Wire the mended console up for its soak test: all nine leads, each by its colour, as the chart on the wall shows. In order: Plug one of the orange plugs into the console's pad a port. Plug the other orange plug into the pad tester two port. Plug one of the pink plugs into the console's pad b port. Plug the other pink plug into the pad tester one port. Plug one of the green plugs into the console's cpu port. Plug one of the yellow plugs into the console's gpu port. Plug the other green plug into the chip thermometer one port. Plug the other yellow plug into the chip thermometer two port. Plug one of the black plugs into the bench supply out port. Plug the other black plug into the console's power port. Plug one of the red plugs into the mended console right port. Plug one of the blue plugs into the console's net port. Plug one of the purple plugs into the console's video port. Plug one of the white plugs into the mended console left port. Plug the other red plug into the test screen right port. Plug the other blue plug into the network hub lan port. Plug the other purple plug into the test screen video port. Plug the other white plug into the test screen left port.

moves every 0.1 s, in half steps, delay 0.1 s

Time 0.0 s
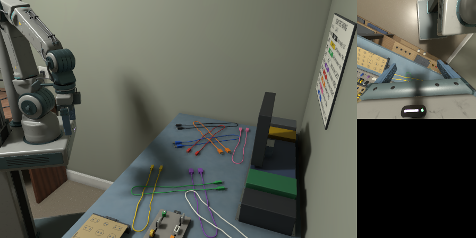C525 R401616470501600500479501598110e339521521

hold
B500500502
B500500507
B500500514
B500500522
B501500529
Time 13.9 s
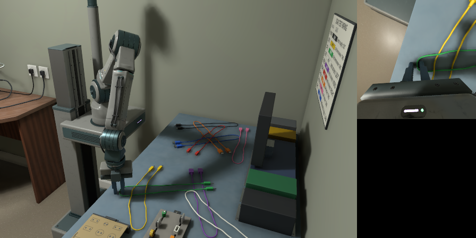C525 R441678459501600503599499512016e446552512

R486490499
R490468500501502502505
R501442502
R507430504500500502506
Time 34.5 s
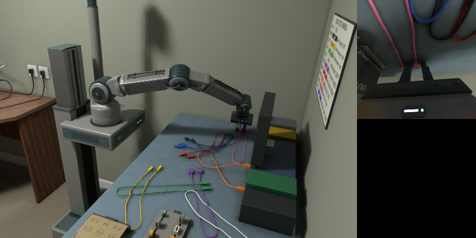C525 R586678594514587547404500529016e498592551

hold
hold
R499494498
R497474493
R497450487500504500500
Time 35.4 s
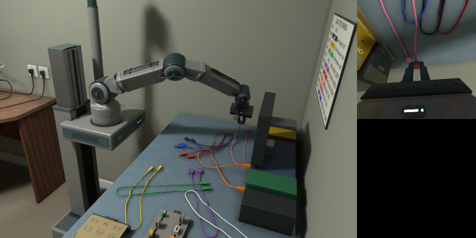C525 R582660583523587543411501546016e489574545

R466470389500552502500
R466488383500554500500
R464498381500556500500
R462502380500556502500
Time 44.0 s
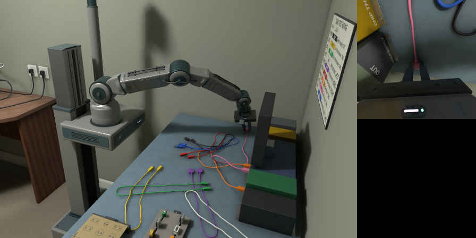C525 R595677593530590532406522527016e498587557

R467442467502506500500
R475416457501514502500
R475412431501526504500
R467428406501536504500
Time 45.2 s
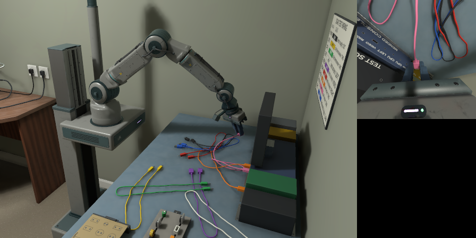C525 R570656537541591508450515585016e474554542

R452504372503552503500
R452504374503552503500
R450504371504552501500
R450502373504552501500
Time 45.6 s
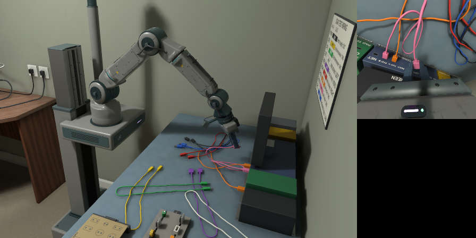C525 R558657506540591493490511599016e469551537

R454506374504550501500
R460512380504548501500
R480530395502540500500
R501546416500530500500
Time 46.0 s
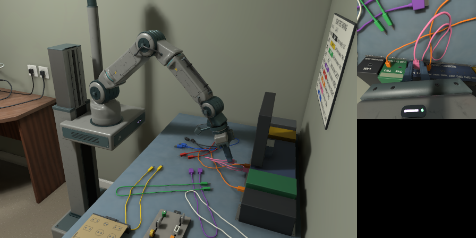C525 R548658480535592483526508596016e470556531

R519552447500518500500
R525544471500508500500
R517526490
R507510497
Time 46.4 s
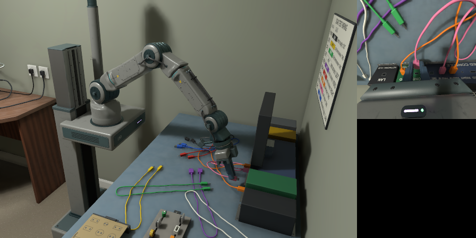C525 R551667470533592479537508593016e475564527

hold
hold
R512494493498500500500
R522490485494500499500
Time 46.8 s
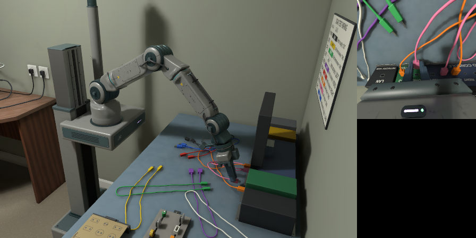C525 R553669469533592479537508593016e476566527

R524494485
R518498492
R514498493
R514500495
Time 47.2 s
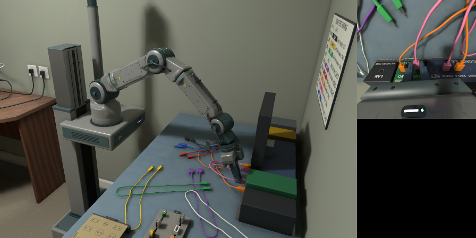C525 R557667467534591477537510592016e478568527

R514500495
R518500494
R522502493499500498500
R523502491497500495500
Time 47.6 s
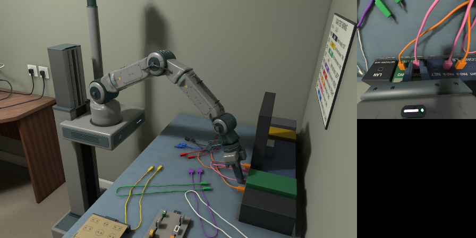C525 R559667466532592477537510592016e480572527

hold
hold
R505500497499500498500
R498500501
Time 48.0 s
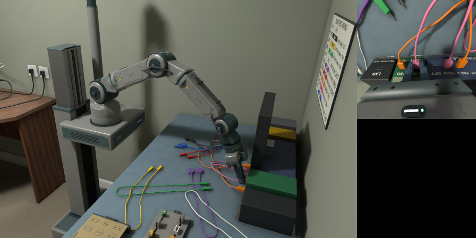C525 R560667466533592477537510592016e480572527

R496500501
R496500501500500500500
hold
hold
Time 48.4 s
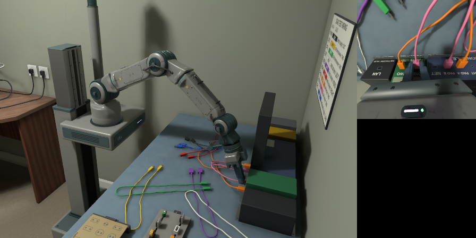C525 R560667466534591476537510592016e480571527

R498500501502500500510
R498500501502500500507
R498498501
hold
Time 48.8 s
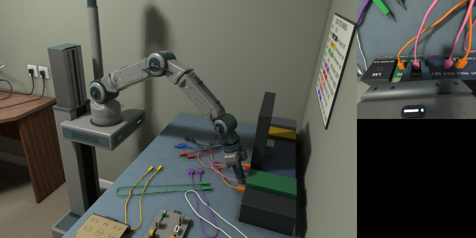C525 R559667466534591477537510592023e479571527

R498496501
R489478504
R475456509500498500500
R449444515500488498500
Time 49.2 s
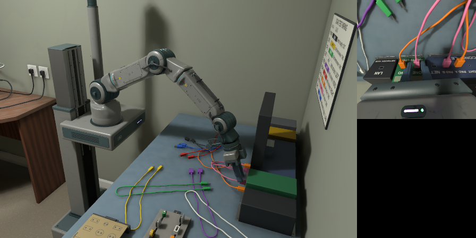C525 R558664466534591477537510592023e478569527

R426448520503476495500
R408472517509462490500
R402500516511452488500
R407526513509454490500
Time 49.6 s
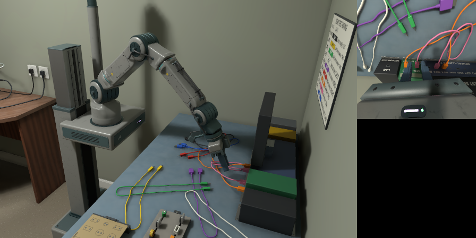C525 R539657471543590491513504599023e456553518

R419538512508462492500
R438544512507476496500
R455540506505488497500
R478526505
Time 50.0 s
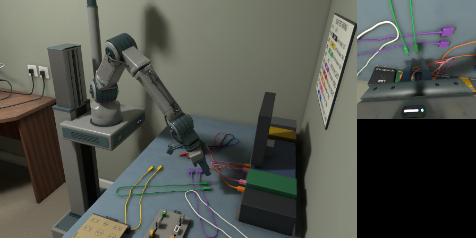C525 R525665473547588502495500600023e444554507

R493510503
R500502500
hold
R498502500
R498522500
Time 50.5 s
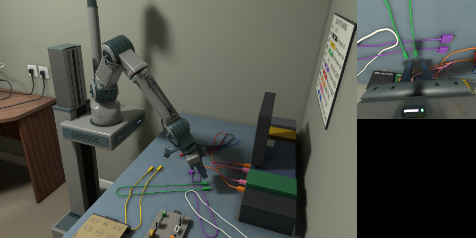C525 R524667473547588503494500600023e441556505

R497544497500502502500
R497552497
R498544500
R498526500
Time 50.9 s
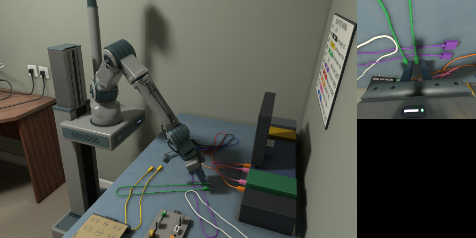C525 R523676473546589503494500600023e443561501

R500510500500500500477
hold
hold
hold
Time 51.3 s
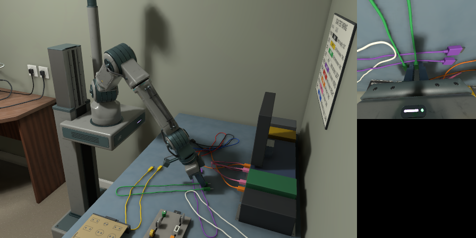C525 R523678473546589503494500600011e443562500

R500496500
R498476501e500482516
R499452506
R509430523500504500500
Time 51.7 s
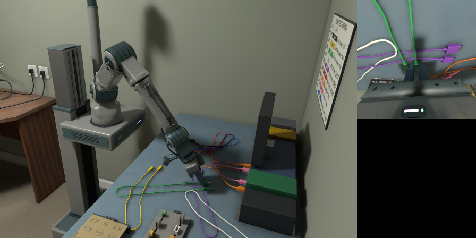C525 R523673473546589503494500600011e443558504

R525418541500508500500
R545426564500512500500
R557446579500516500500
R567470590500518500500
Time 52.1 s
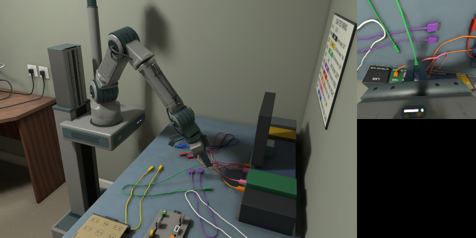C525 R530659483547588499501500600011e445549514

R570488596500520498500
R569500598500520498500
R570504596498520500500
R570506596498520500500
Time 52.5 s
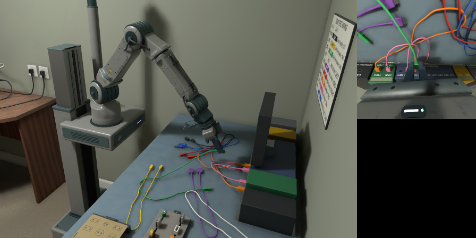C525 R547657505547588492518500598011e461545536

R570506596499520498500
R570510588499520498500
R570518580500518500500
R568534559500512500500
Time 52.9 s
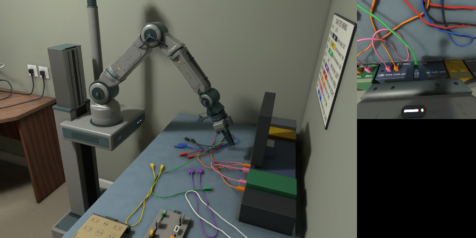C525 R562659524547587485531500595011e474549558

R562546533498508500500
R549548509500506498500
R537540500
R519524496
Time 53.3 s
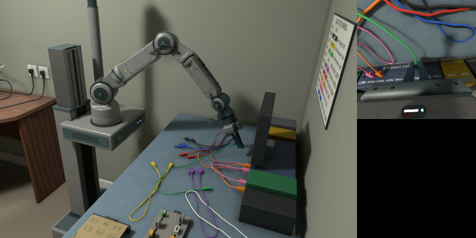C525 R573668528547587482536500593011e484560563

hold
hold
hold
hold
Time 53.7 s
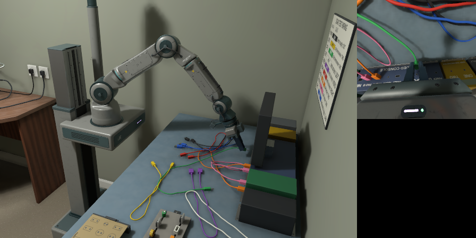C525 R574669528547587483536499593011e485561563

R512496493498498501500
R524492485496498501500
R524496485
R518500492498498500500
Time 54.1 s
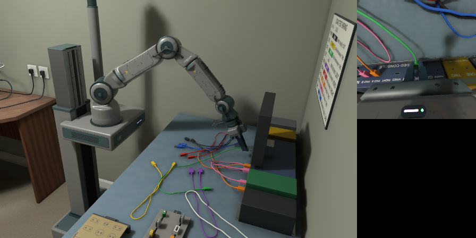C525 R577668526547587481535501594011e486562563

R516498493
R518498494
R518500492
R520500492500500498500
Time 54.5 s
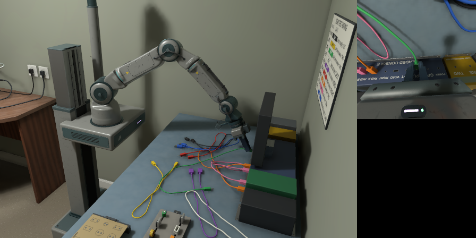C525 R580668524546587481534502594011e488566563

R523500491499500496500
R525502491
hold
hold
